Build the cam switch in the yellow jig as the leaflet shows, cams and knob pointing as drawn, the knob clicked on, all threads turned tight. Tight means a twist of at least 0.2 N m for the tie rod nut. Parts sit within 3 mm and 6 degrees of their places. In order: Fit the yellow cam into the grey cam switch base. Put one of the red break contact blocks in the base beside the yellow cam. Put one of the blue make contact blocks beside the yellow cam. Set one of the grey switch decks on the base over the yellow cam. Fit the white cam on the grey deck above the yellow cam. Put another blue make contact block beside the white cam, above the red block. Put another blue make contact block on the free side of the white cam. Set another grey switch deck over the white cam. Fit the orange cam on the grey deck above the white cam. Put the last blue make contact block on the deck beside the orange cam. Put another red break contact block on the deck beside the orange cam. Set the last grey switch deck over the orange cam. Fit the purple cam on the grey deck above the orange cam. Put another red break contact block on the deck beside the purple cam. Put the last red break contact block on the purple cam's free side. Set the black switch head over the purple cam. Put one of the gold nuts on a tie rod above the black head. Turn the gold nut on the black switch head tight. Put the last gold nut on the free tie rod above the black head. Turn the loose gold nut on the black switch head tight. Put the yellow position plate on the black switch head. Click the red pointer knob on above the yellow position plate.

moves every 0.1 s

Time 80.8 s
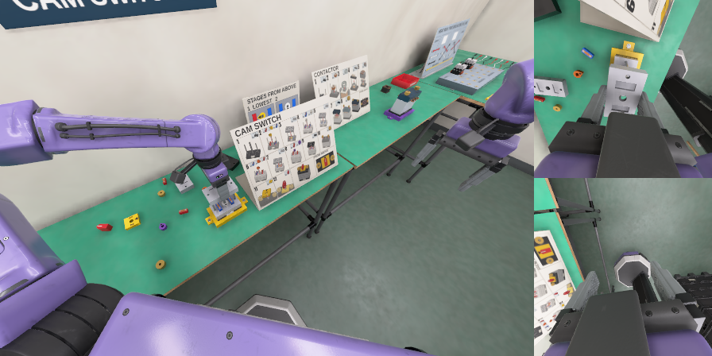C550 R605584322500600500565500424094e624541241 L462615331500600500558500419056e395534288

L500503500
L500506500500499500500
L500507500
L500506499
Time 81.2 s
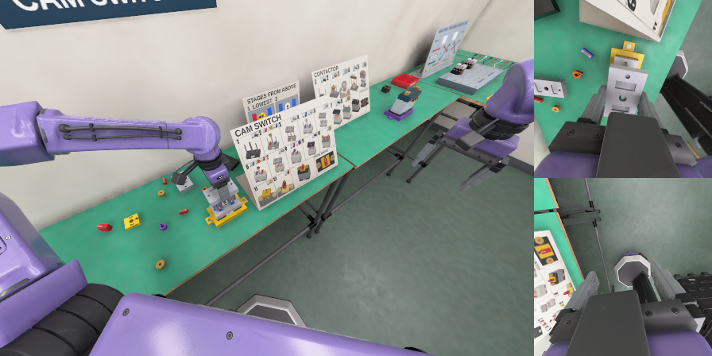C550 R605584322500600500565500424094e624541241 L462616331500600500559500419056e395535289

L499505500
L499505500
L500506500
L500506500
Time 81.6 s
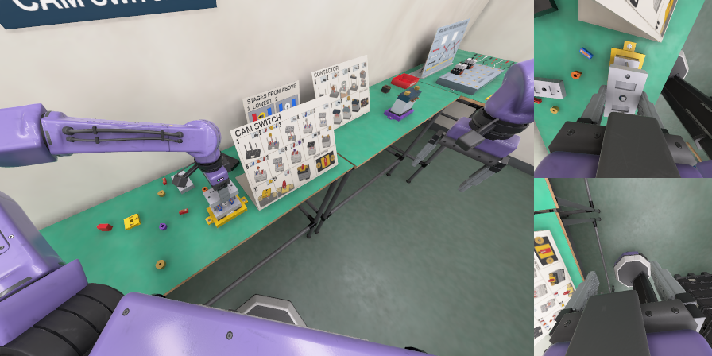C550 R605584322500600500565500424094e624541241 L462618331500600500559500419056e395535290

L500506500
L500506500
hold
hold
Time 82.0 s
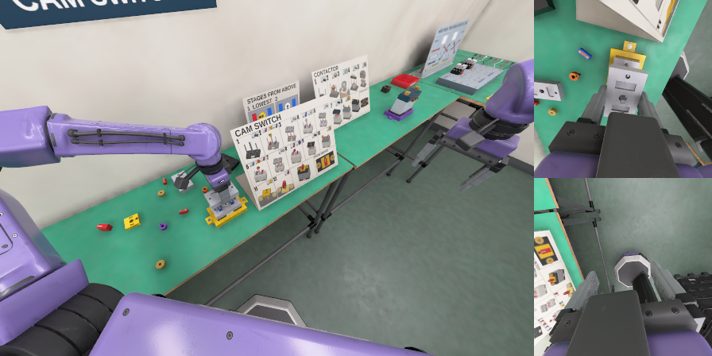C550 R605584322500600500565500424094e624541241 L462620331500600500559500419056e395536290

hold
hold
L500509500
L500518500
L500526500
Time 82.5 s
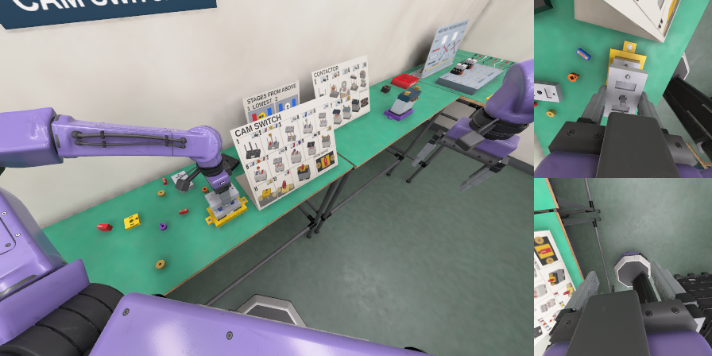C550 R605584322500600500565500424094e624541241 L462623332500600500559500419056e396536291

L500528500e502511510
L500524500
L500518499
L500510499
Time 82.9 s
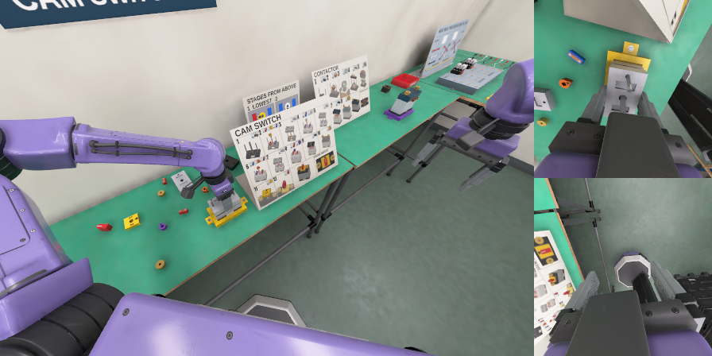C550 R605584322500600500565500424094e624541241 L462631331500600500559500419056e397539294

hold
L500501500
hold
hold
L500500500500500500510
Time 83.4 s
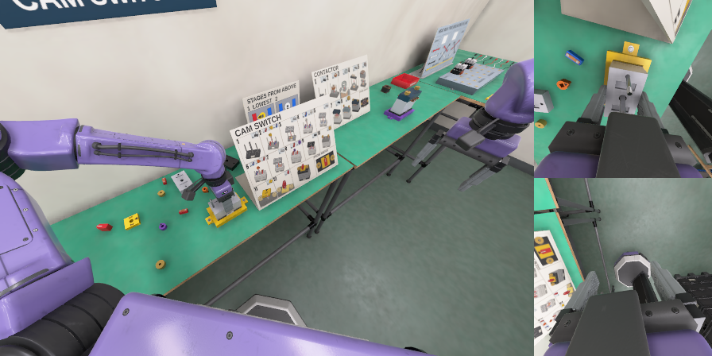C550 R605584322500600500565500424094e624541241 L462633331500600500559500419056e397540295

L500500500500500500508
hold
hold
L500493500
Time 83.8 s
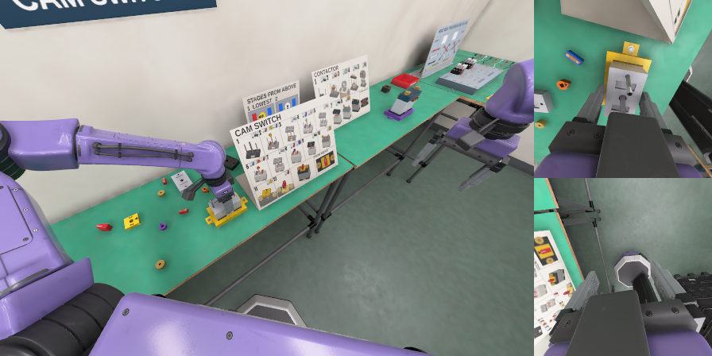C550 R605584322500600500565500424094e624541241 L462633331500600500559500419064e397540295

L499481500
L499463500
L500445500e493484481
L497441503500505500500
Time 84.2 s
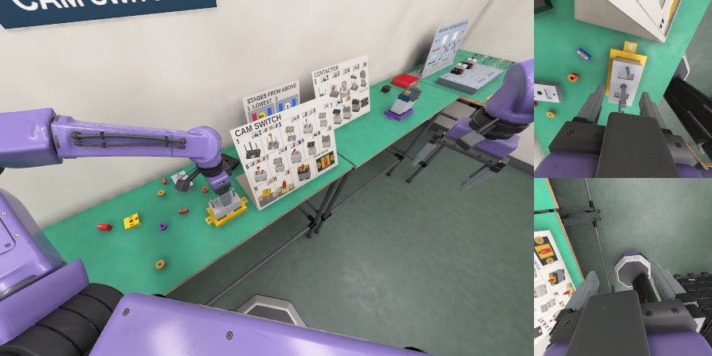C550 R605584322500600500565500424094e624541241 L462619332500600500559500419064e395536291

L490450508500512500500
L478472519500523500471
L465498531500535500500
L456522540500543500500
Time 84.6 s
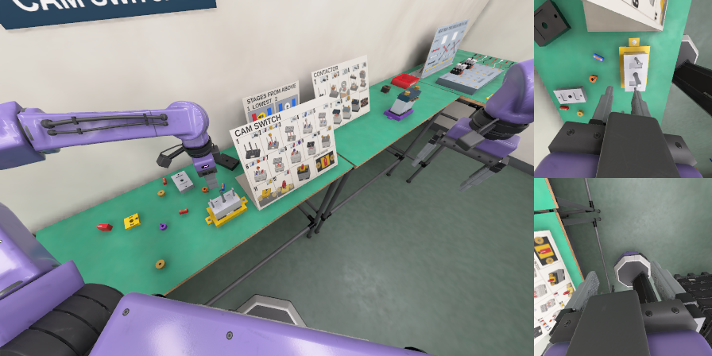C550 R605584322500600500565500424094e624541241 L454611339501600500533500405035e390537287

L451539544500547501500e483541510
L455550540500548501500e487541511
L463556532500548501500e492538512
L474553522501544501500
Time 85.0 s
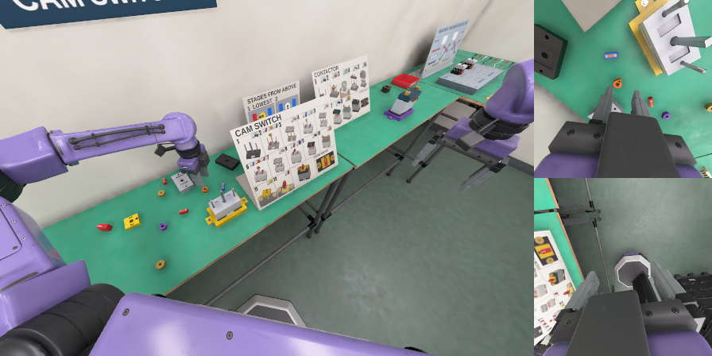C550 R605584322500600500565500424094e624541241 L440627351500600499477499403035e386551290

L485543513501536500500
L493529506501525500500
L498515502501514500500
hold
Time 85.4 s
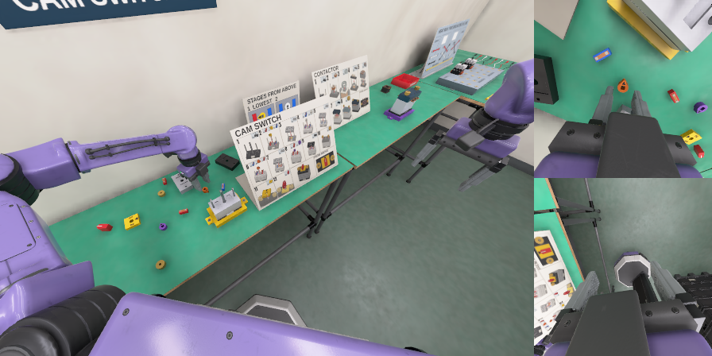C550 R605585322500600500565500424094e624541241 L437637354500600500450500413035e386557293

hold
hold
hold
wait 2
L500509500500499500500
